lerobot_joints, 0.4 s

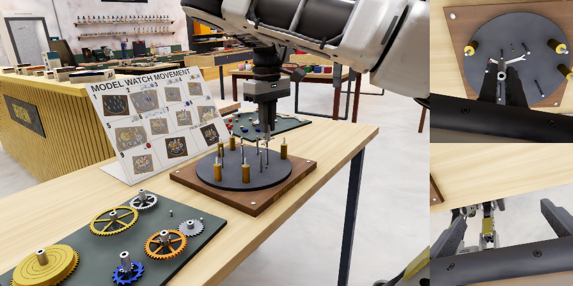R joints 122 69 -105 123 -72 97 -126, 345 -274 211, 0 0 -100, 0 -100 0, 110. L joints 112 18 -111 98 -71 74 -122, 417 35 137, 0 0 -100, 27 96 0, 12. Torso joints 424. Base. Camera 33 614 363, 66 -66 -36, -72 -68 -7
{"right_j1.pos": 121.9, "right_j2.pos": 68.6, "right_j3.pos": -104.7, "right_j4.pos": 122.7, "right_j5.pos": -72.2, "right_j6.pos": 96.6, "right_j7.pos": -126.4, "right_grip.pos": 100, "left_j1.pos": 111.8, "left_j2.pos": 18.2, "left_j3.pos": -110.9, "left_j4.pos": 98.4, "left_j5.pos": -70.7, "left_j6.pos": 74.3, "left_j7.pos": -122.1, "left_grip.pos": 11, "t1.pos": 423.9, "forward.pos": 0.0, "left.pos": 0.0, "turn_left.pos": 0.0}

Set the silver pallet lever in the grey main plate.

{"right_j1.pos": 121.9, "right_j2.pos": 68.6, "right_j3.pos": -104.7, "right_j4.pos": 122.6, "right_j5.pos": -72.3, "right_j6.pos": 96.6, "right_j7.pos": -126.4, "right_grip.pos": 100, "left_j1.pos": 111.4, "left_j2.pos": 18.4, "left_j3.pos": -111.2, "left_j4.pos": 98.7, "left_j5.pos": -71.3, "left_j6.pos": 73.8, "left_j7.pos": -121.9, "left_grip.pos": 0, "t1.pos": 423.9, "forward.pos": 0.0, "left.pos": 0.0, "turn_left.pos": 0.0}
